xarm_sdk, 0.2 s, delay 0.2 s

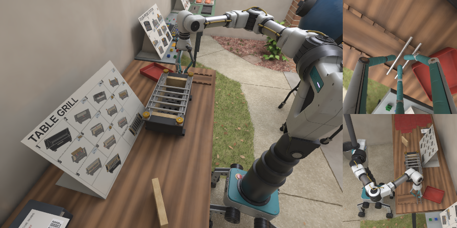R 607 -343 904, 0 0 -100, 99 17 0, 26, tips 0 -19 199, 17 10 199, -16 10 199. Base. Camera 362 583 1462, 22 -68 -70, -94 -34 3
arm.set_servo_cartesian([606.8, -343.1, 903.9, -179.8, -0.2, 99.6])
arm.set_gripper_position(126)
arm.move_thumb(0.0, -19.5, 199.2)
arm.move_index(16.9, 9.8, 199.0)
arm.move_middle(-16.3, 9.8, 199.0)
base.move(0.0, 0.0, 0.0)

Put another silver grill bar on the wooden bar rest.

arm.set_servo_cartesian([596.7, -269.4, 995.9, -180.0, -0.3, 126.6])
arm.move_thumb(0.0, -18.7, 199.3)
arm.move_index(16.7, 9.8, 199.1)
arm.move_middle(-16.4, 9.9, 199.1)
